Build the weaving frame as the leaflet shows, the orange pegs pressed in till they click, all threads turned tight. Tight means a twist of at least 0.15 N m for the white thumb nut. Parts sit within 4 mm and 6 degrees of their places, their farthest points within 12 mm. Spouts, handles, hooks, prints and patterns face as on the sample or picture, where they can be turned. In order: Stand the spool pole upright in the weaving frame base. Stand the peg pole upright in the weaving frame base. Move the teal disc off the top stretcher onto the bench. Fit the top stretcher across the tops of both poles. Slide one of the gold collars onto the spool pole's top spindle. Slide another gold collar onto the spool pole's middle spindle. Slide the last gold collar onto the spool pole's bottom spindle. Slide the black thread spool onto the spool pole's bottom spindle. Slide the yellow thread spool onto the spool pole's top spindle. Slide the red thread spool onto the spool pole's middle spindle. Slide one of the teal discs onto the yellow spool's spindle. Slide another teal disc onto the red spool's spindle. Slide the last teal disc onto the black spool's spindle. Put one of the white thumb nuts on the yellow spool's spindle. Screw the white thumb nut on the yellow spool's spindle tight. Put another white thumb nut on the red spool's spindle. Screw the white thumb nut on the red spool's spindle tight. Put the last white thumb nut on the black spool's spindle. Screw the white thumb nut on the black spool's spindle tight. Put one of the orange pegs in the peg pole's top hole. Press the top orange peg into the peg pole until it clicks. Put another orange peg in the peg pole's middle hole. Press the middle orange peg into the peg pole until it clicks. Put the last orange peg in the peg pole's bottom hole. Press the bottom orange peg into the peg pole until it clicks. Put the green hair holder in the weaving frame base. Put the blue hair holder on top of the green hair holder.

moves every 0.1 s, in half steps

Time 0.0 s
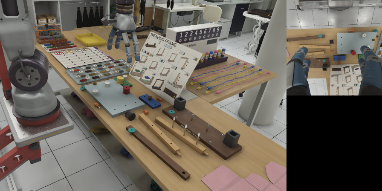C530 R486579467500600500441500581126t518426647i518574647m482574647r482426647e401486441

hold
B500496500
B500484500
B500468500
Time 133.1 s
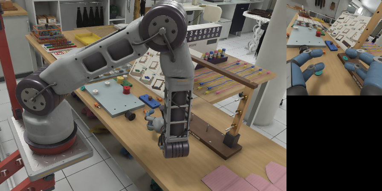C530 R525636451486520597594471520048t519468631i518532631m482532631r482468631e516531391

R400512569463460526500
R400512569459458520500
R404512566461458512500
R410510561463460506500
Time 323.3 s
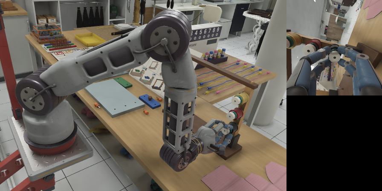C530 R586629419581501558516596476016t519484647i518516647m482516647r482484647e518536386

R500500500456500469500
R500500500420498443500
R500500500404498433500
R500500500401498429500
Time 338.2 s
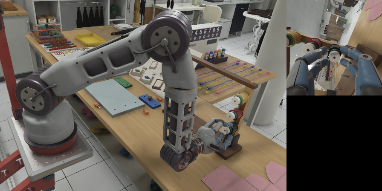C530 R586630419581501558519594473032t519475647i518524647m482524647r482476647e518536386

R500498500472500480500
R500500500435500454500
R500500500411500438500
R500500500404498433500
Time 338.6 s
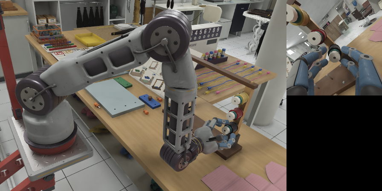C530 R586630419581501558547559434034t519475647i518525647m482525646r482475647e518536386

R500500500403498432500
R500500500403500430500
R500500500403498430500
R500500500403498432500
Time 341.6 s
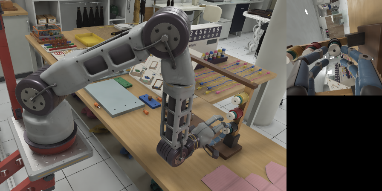C530 R584629422581501558489598514027t519479647i518521647m482523646r482479647e518535389

R499502497t500505500i500494500m500495500r500505500
Rt500500499i500499499m500495500r500505500
R501500498t500504499i500494498m500498499r500504499
R503496499522500515500t500507497i500489496m500493497r500507497
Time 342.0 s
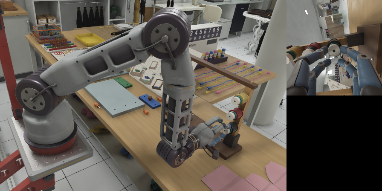C530 R583629422581501558489598514024t519480647i518520647m482516646r482485647e518535388

R502490496557500541500t500511496i500485494m500489495r500511495
R503486493579502556500i500485494
R506486492585502561500i500485495
R507488488587502562500
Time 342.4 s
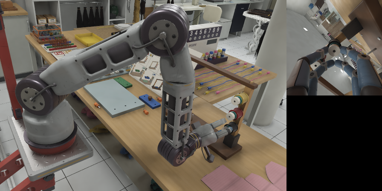C530 R584627421581501558458570558022t519481646i518519647m482507642r482493643e517533388

R508492486587500562500m500498500
R508494486587500562500
R508498486587502562500
R509500484587502562500
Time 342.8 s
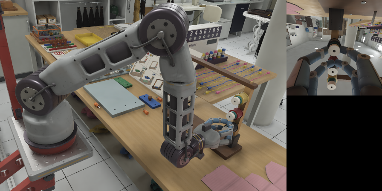C530 R586625419581500559441498581022t519481646i518519647m482507643r482493643e516532386

R509504484587502562500
R508506486587502562500
R507510488587502562500
R506512490587500562500
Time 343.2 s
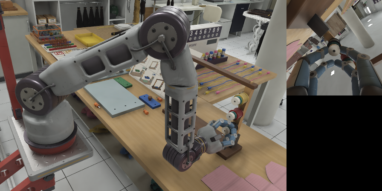C530 R588627416581500558460427556022t519481646i518519647m482507643r482493643e517534385

R504514491587500562500
R502516494587500562500
R501516498586502563500
R498516499586502563500
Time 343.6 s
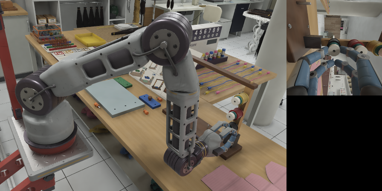C530 R589630415581501558503400497022t519481646i518519647m482507643r482493643e518537384

R497516501587500562500
R497512503565500546500
R497506501530500521500
hold
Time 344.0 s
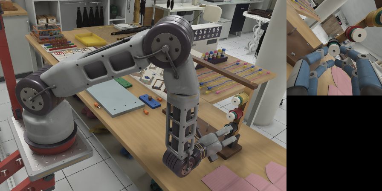C530 R588632416581501558533417455022t518481646i518519647m482507643r482493643e519539383

hold
R498500499503500503500
R497504501522500515500t500517493i500475489m500489494r500511494
R497506503541500527500t500526488i500463480m500477486r500523487
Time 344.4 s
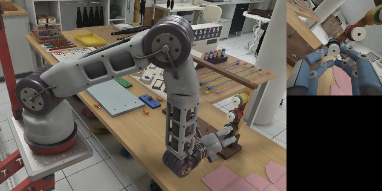C530 R588633416581501558537422450022t518481646i518519647m482506643r482494642e519539384

R496506505550500536500t500529486i500460477m500475484r500525484
R495506507552502536500m500475484r500525484
R493506506552502536500t501529485
R493504506548500535500i499460477
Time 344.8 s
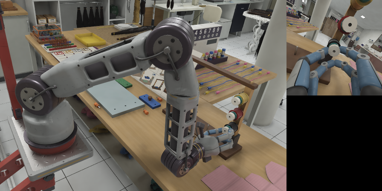C530 R587634417582500558552457427020t517482646i518518647m482505642r482495642e520540384

R497502503532500522500
hold
hold
R497502503520500515500
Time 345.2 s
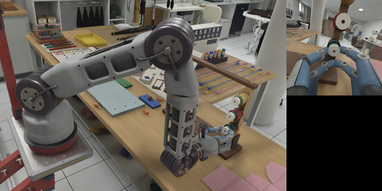C530 R587634418581500558556472422020t517482646i518518647m482505642r482495642e520540385

R494502504540500529500i499460477
R493502506548500535500i499460476
R493500506547500532500i499460476
R496500505530500521500i498460476
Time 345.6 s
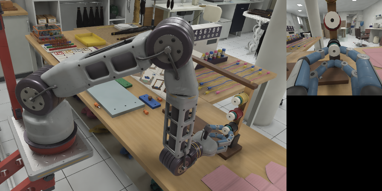C530 R586634419581501558558510419020t517482646i518518647m482505642r482495642e521540386

Rt502529486i498460476
Ri498459476
R498502499504500502500i498459476
Ri498459476
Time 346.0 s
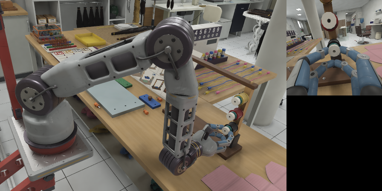C530 R586634419581500558558515420021t517482646i518518647m482505642r482495642e521540386

R498500499505500504500i498459476
R497500501520500515500i498459476
R496500505535500525500i497459476
R495498507544502531500i497459476
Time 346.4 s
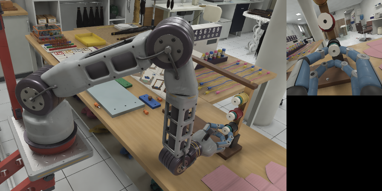C530 R585634420581500559556530422021t517482646i518518647m482505642r482495642e521540386

R495498507542502530500i497459476
R497498503527500520500i497459476
Ri497459476
Ri497459476
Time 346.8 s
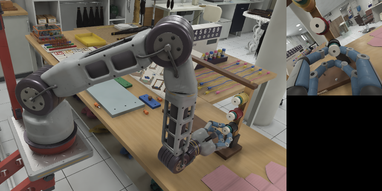C530 R585633420581501558550550430021t517481646i518519647m482505642r482495642e520539387

R498502499504500502500i497459476
Ri496459476
Ri496459476
R497500501507500505500i496459476
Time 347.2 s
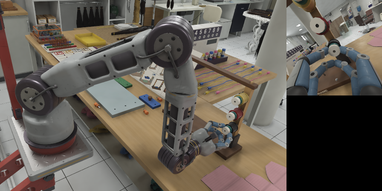C530 R585634420581500558550550430021t517481646i518519647m482505642r482495642e520540386

R497500503520500515500i496459476
R496498505535500525500i496459476
R495500507543500533500i496460476
R493500506541500532500i496460476
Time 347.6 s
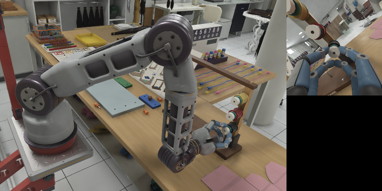C530 R585632420581500558541570442018t519483646i518517647m482505642r482495642e520538387

R493502506527500520500i496461476
R495506507511500509500i496461476r500524485
Rt501527486i496461476
Ri496461477
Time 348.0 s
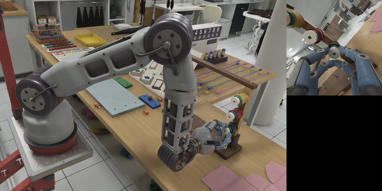C530 R585632420582500558536579450018t518483646i518517646m482505642r482495642e520538387

R493506506i496461477
R497502503i495461477
R498500499
R497500501
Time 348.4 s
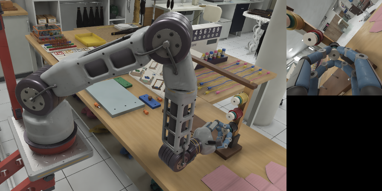C530 R585631420581500558535580451009t520488644i518513646m482505642r482495642e519537387

Rt498521489i500467479m500477486r500522486
Rt498518491i500470482m500479488r500520488
Rt498516492i500472484m500481489r500518490
Rt499512495i500479490m500486493r500514493
Rt500504498i500492497m500495498r500505498
Rt501500500i500499500m500499500r500500499
Ri500500499m500500499r500500499
Rt500500499i500499499m500500499r500500499
